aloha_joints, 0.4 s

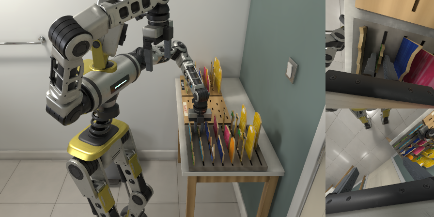R joints 155 11 -102 84 -27 100 -109, 279 1 558, 0 0 -100, 0 100 0, 110. L joints 39 81 -73 117 66 -64 -21, 301 362 41, 0 0 -100, 88 47 0, 19. Torso joints 459. Base. Camera 711 -759 927, -41 74 -54, 88 48 -1
[0.673, 1.412, -1.278, 2.040, 1.153, -1.112, -0.370, 0.18, 2.701, 0.198, -1.785, 1.463, -0.480, 1.750, -1.899, 1.00, 0.459, 0.000, 0.000, 0.000]

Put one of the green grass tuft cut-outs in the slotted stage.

[0.671, 1.412, -1.277, 2.039, 1.154, -1.112, -0.371, 0.00, 2.701, 0.198, -1.785, 1.463, -0.480, 1.750, -1.899, 1.00, 0.459, 0.000, 0.000, 0.000]
